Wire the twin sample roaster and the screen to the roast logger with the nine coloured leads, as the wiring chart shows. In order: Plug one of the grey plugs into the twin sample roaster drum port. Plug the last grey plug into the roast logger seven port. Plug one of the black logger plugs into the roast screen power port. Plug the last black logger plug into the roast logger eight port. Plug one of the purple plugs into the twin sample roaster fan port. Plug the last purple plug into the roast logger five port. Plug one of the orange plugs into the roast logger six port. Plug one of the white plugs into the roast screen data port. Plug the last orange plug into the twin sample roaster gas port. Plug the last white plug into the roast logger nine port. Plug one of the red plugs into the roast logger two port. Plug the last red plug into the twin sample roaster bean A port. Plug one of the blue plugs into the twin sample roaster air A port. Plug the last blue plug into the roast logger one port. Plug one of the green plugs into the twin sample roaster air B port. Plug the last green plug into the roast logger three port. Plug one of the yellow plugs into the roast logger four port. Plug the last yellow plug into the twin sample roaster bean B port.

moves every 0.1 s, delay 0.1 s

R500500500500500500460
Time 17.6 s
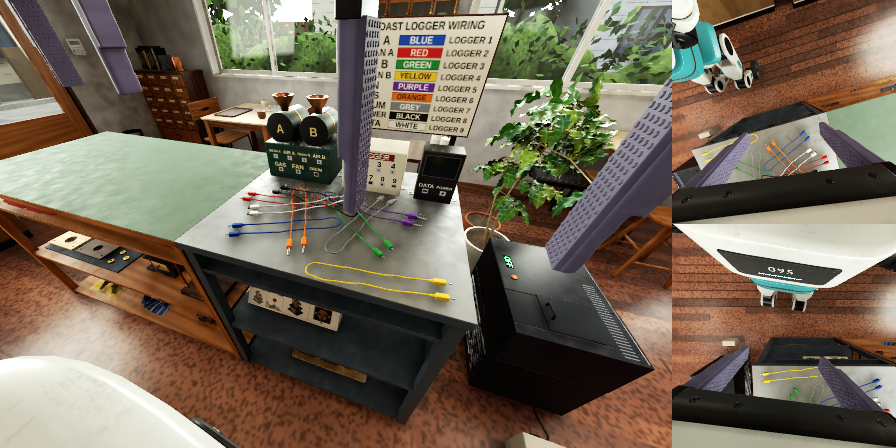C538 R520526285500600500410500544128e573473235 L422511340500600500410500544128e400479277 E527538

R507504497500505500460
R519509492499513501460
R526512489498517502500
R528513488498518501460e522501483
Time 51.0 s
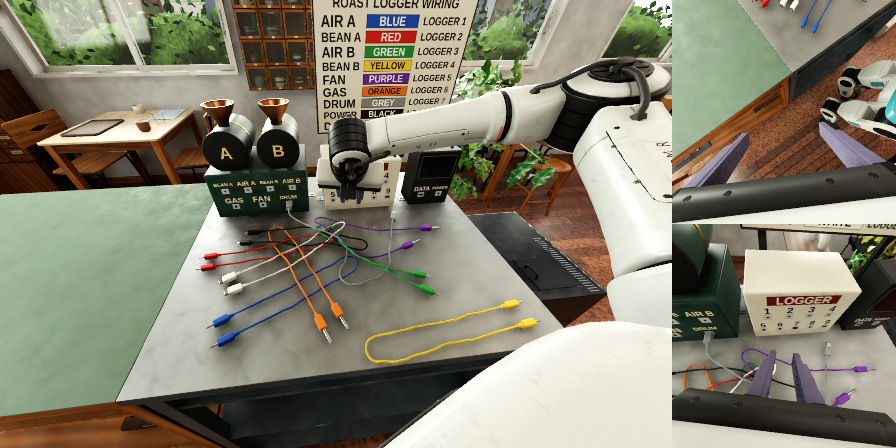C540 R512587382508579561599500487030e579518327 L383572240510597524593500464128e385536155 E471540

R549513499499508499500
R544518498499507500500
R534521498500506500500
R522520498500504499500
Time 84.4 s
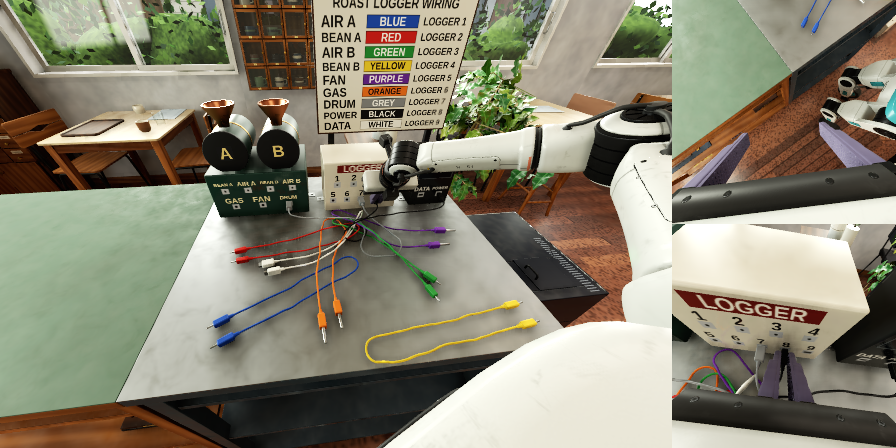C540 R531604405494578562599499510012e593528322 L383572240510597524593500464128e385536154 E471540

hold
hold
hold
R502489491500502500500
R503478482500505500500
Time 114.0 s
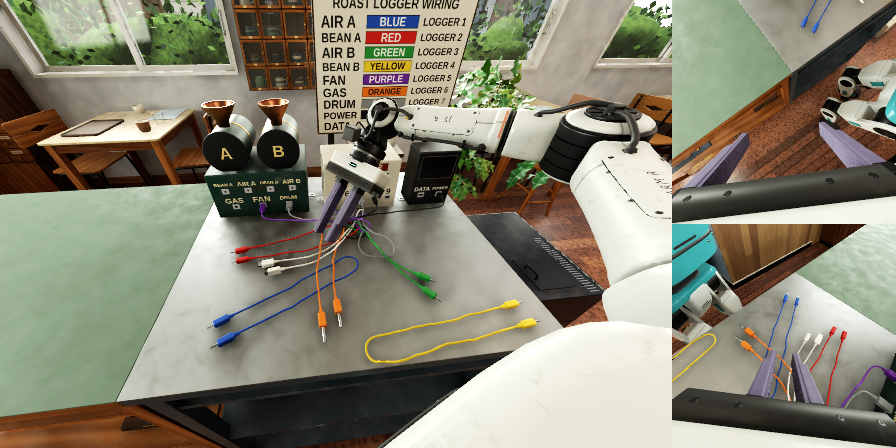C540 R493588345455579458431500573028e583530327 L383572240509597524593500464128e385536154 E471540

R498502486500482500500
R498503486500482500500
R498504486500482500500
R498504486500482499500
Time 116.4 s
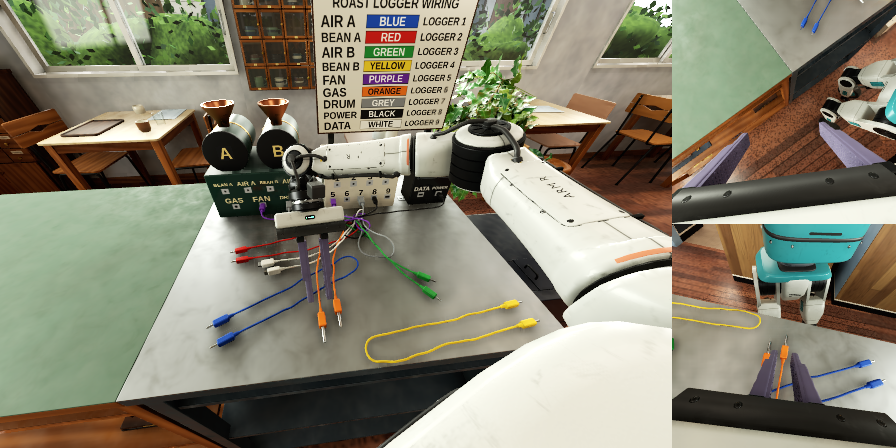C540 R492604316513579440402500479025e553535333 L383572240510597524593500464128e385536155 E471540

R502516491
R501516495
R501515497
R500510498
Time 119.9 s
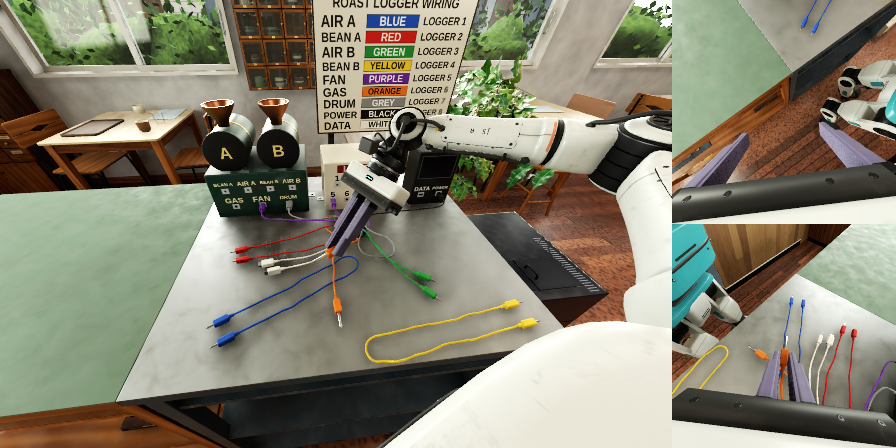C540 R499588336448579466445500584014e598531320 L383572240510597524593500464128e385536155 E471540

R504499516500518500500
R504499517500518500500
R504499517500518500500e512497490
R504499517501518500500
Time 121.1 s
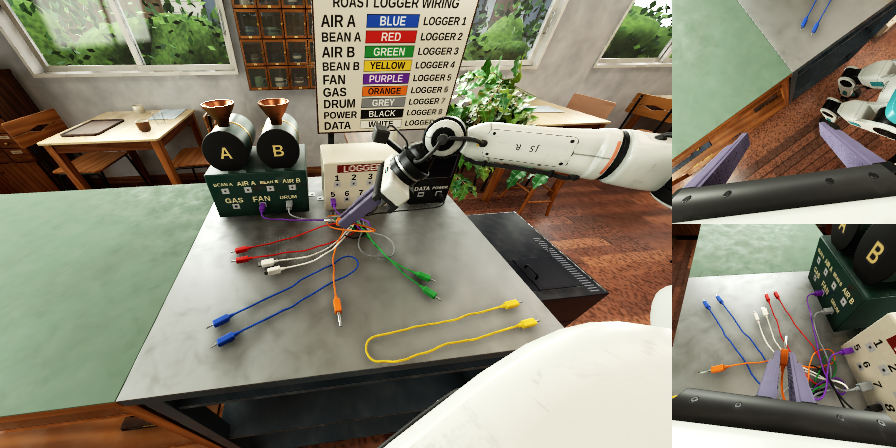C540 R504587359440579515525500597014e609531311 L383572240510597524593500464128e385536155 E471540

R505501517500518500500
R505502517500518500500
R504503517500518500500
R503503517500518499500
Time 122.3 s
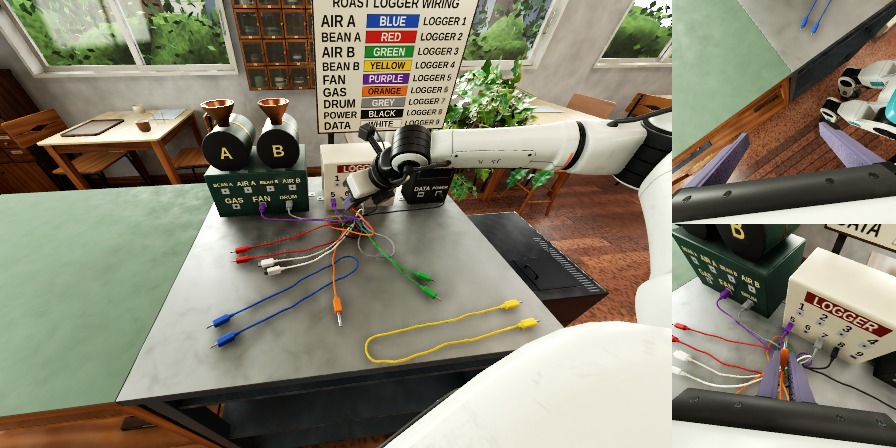C540 R509591381471579555588500547014e599527319 L383572240509597524593500464128e385536155 E471540

R502513513500518500500
R502515513500517500500
R502517513500515500500e475500512
R501518511500510500500
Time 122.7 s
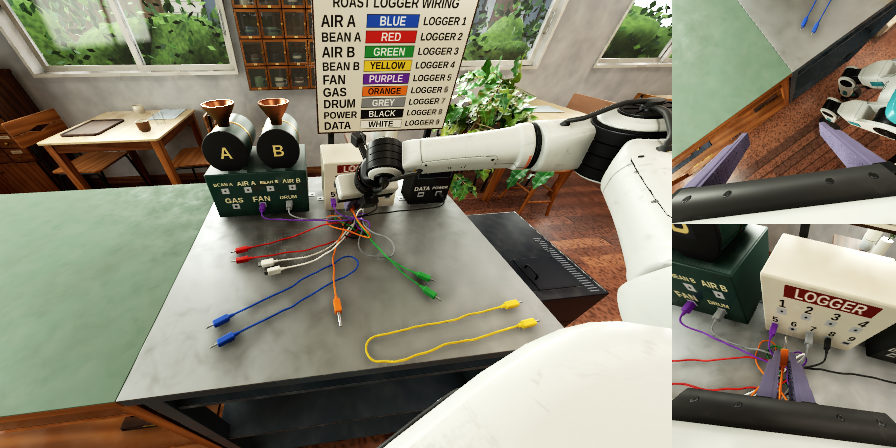C540 R510597387487579560598500521014e589528324 L383572240509597524593500464128e385536155 E471540

R500516509501505500500
R500511505
R500505502500500500500
R500502500
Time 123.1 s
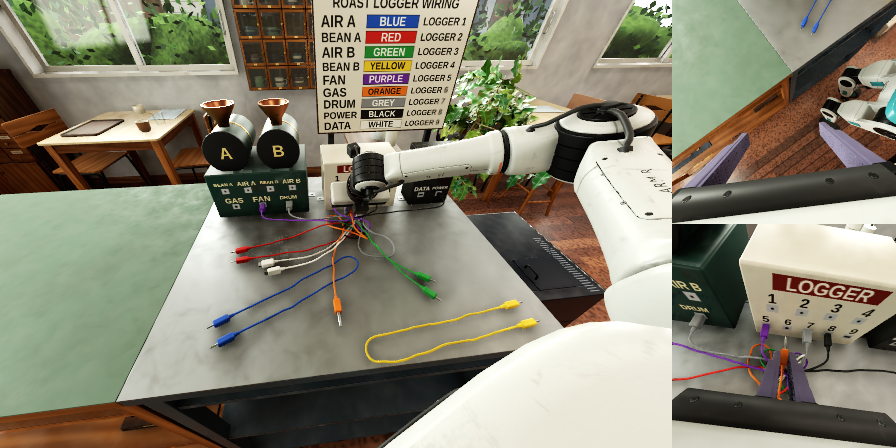C540 R510604391493578562599500511014e584529327 L383572240509597524593500464128e385536155 E471540

hold
hold
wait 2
R499500506
R498499511
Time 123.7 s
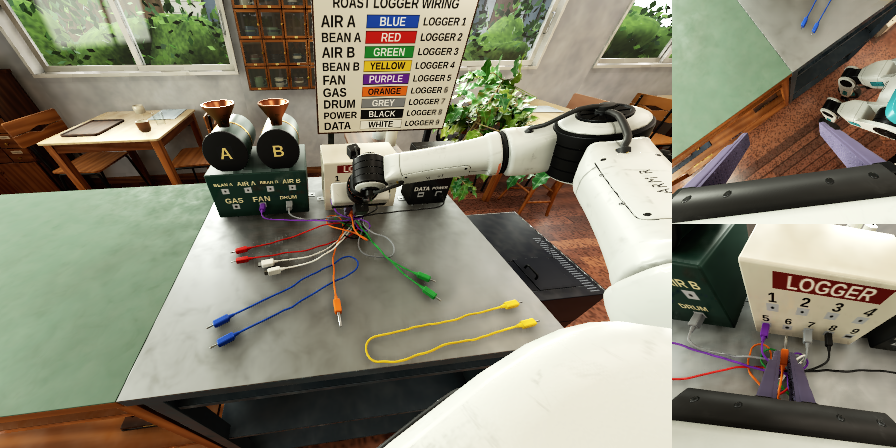C540 R510604391493579562599500511014e583529327 L383572240510597524593500464128e385536155 E471540

R498499510
R499500508
R499500506
R500500506
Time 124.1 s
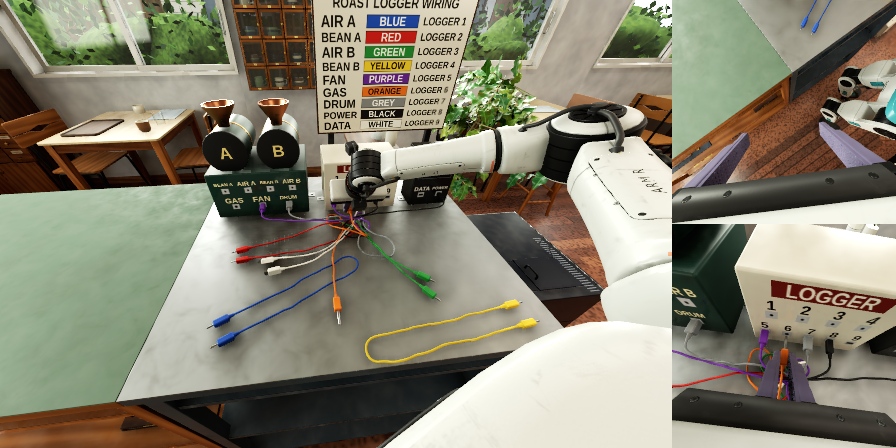C540 R510604395493579561599500511014e582529328 L383572240509597524593500464128e385536155 E471540

R500500506
R499500505
hold
hold
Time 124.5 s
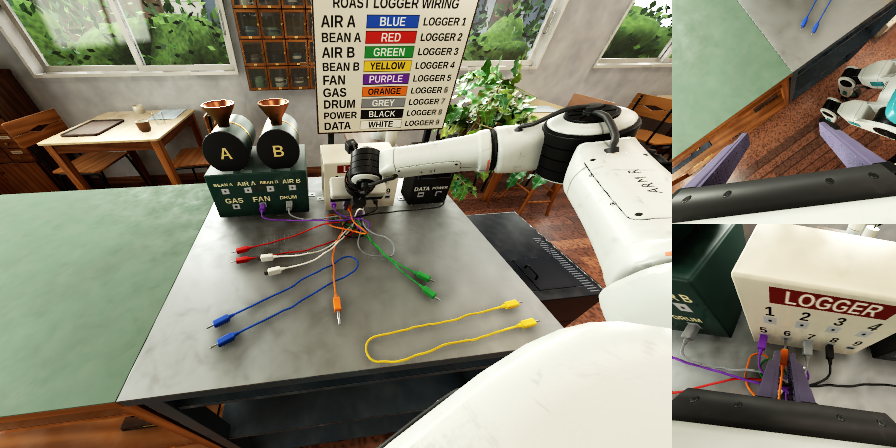C540 R510604398493579561599500512014e581530328 L383572240509597524593500464128e385536155 E471540

hold
R500500503
R499500507
R499500509
R499500510
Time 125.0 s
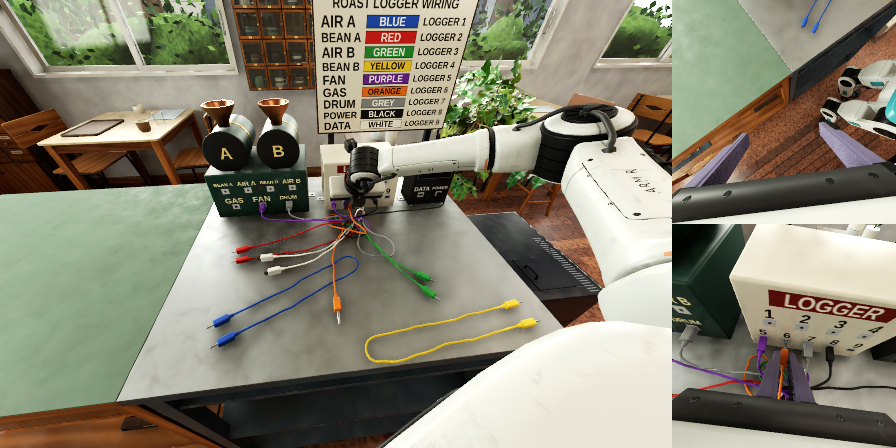C540 R509604399493579561599500511014e580530329 L383572240509597524593500464128e385536155 E471540

hold
hold
R499501508503500500500
R499502512504500501500
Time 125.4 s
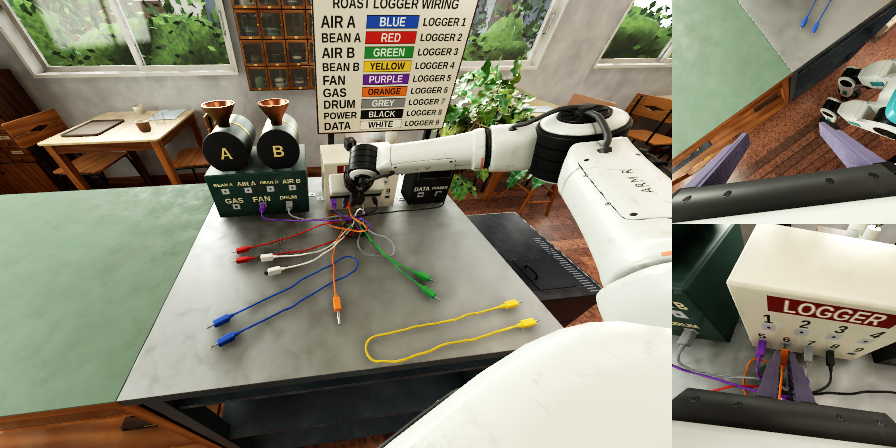C540 R509604401493579561599500511014e579530329 L383572240509597524593500464128e385536155 E471540

R499502515
R499501516
R499501515502500500500
hold
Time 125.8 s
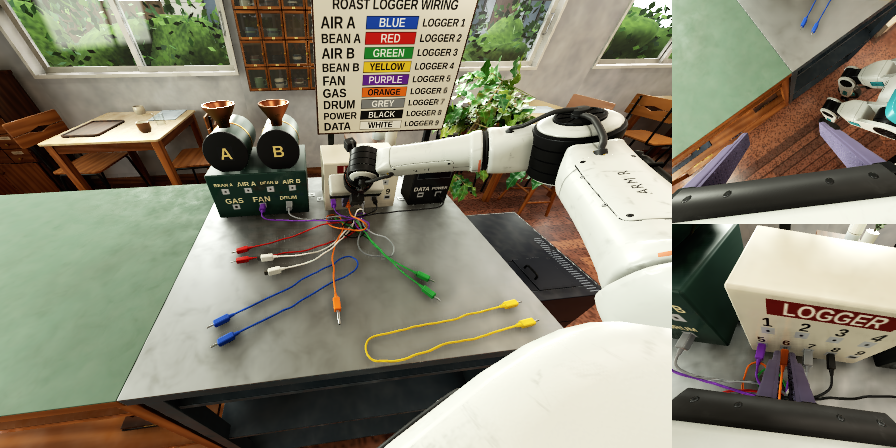C540 R509604403492578562599500512014e578531330 L383572240509597524593500464128e385536155 E471540

hold
R499501511
R499501512
R499501513
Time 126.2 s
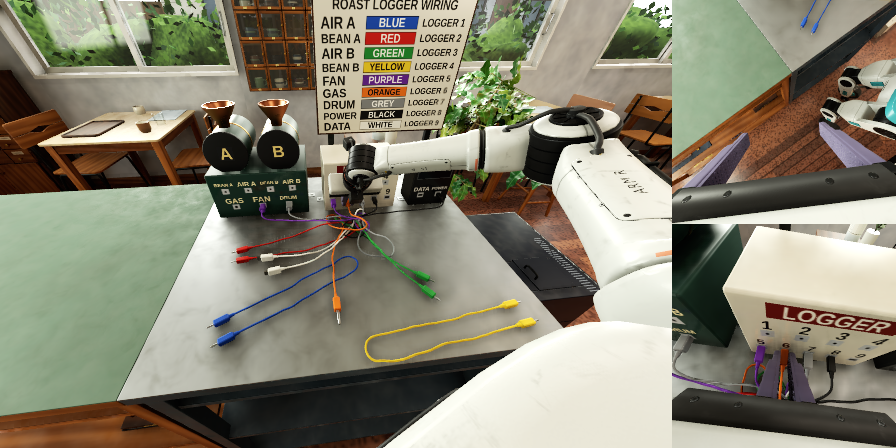C540 R509604404493578562599500512014e577531330 L383572240509597524593500464128e384536155 E471540

hold
hold
R500500506501500500500
R500499500500500500500e501494499
R500499498e502496499
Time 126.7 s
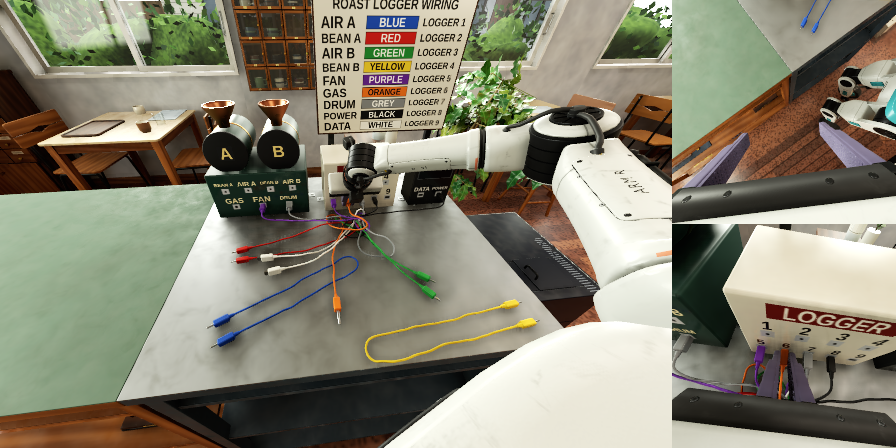C540 R509604404493579562599500512014e578531329 L383572240510597524593500464128e385536155 E471540

R500499499500500500500
R500499499
hold
R500500499500500500511
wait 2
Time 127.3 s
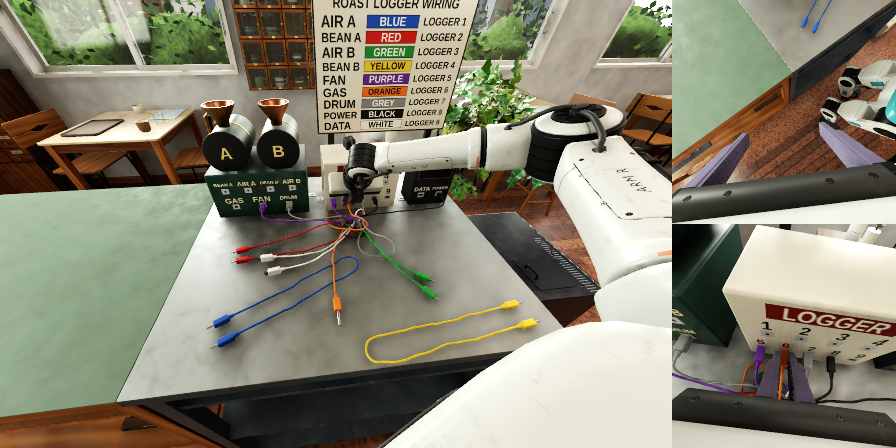C540 R509604404493579561599500512014e578530329 L383572240510597524593500464128e385536154 E471540

hold
hold
hold
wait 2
R501489491500499500500
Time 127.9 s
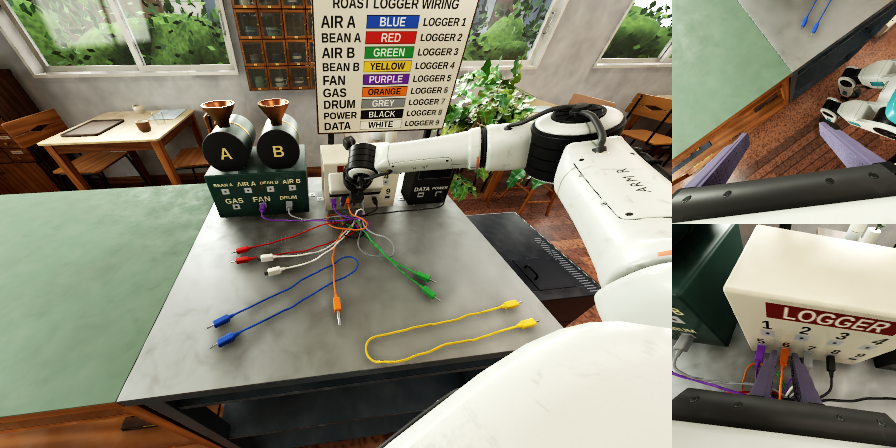C540 R509604403493579561599500512025e578530329 L383572240510597524593500464128e385536154 E471540

R501478482500497500500
R498475478500491500500
R495479477500486500500
R493483478500483500500
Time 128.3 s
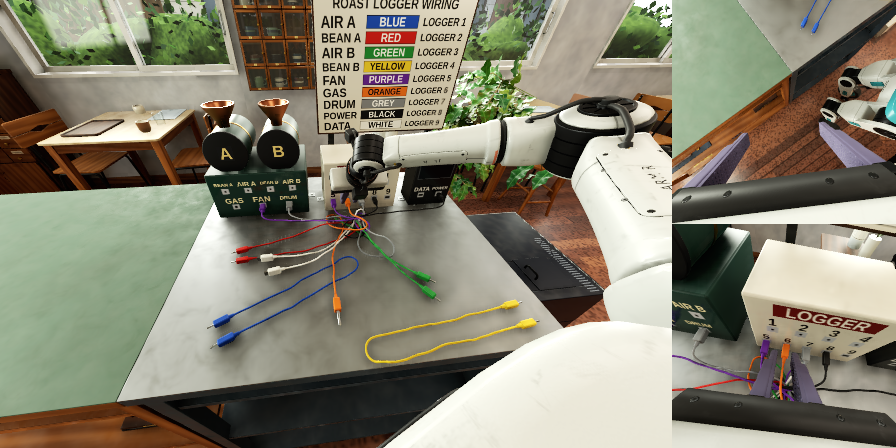C540 R509597397489578561598500518025e584527327 L383572240510597524593500464128e385536155 E471540

R492486480499482500506
R491489481499482500500
R489491482500482500500e513497492
R488493482500483500500
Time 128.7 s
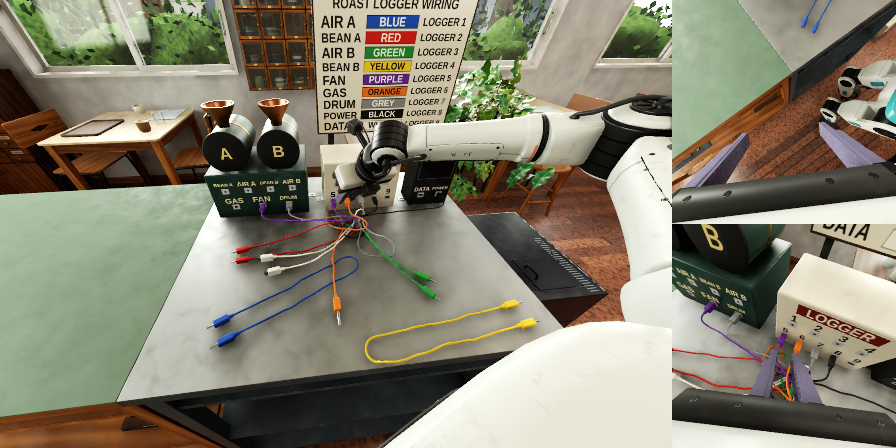C540 R505590387473579556590500544025e593526322 L383572240510597524593500464128e385536154 E471540

R488495481499483500500
R487496481499482500500
R486497481500482501500
R486498482500483501500
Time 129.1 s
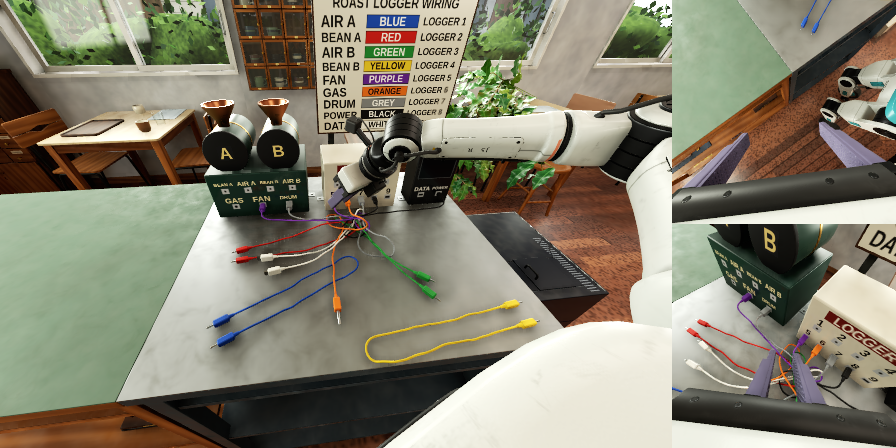C540 R500588379459579546575500567031e596526320 L383572240510597524593500464128e385536155 E471540

R485499482500482500500
R484500481500482500500
R485501481499482500500
R485501481499482500500
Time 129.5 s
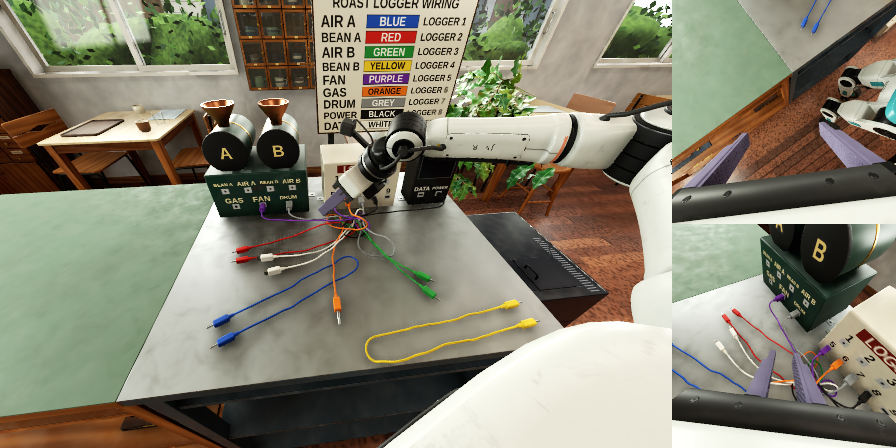C540 R493587371448578534554500584031e598527320 L383572240510597524593500464128e385536155 E471540

R485501482500482500500e495498503
R485502482500483500500
R486503482500483500500
R486505482500482500500
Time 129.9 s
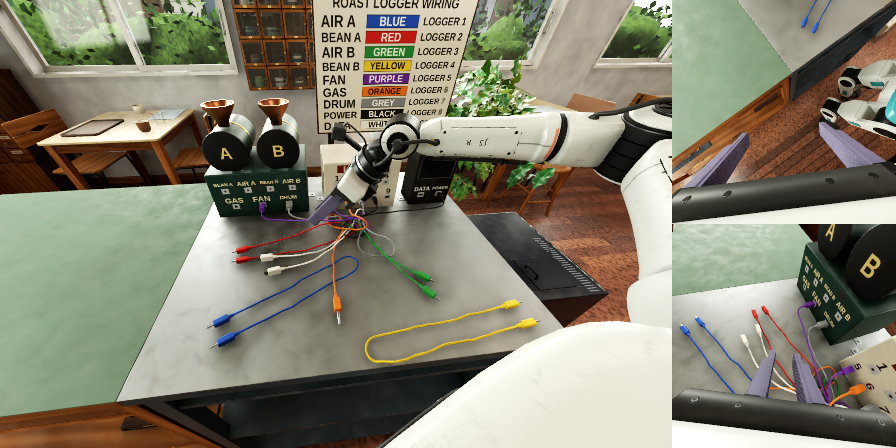C540 R487587363441579518529500596031e595527321 L383572240509597524593500464128e385536155 E471540

R487506483500482500500
R487508484500482500500
R488510485500482500500
R490514485500482500500
